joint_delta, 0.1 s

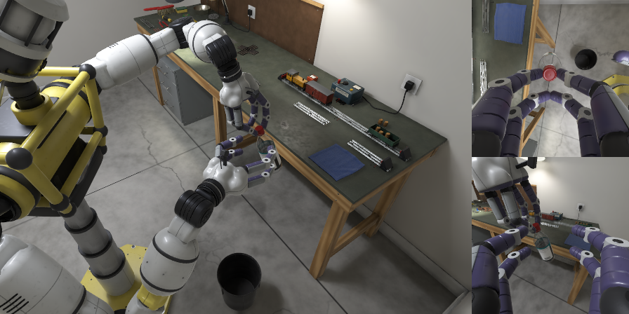R joints 34 13 -29 119 -130 56 -101, 725 83 1107, 51 85 -12, 86 -50 9, 101, tips 30 -63 234, 29 63 235, -29 63 234, -29 -63 234. L joints 101 45 -82 111 -96 92 -71, 726 266 1081, 36 -2 -93, -68 -69 -25, 27, tips 30 25 235, 29 -28 234, -29 -10 228, -29 10 229. Torso joints 592. Camera 699 -719 1858, -3 72 -70, 100 4 -1

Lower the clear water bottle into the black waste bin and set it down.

R513537527535561546522501i500500500m500500501r500500500 L462506488545476465535485t500474489i499538483m500518491r500482492
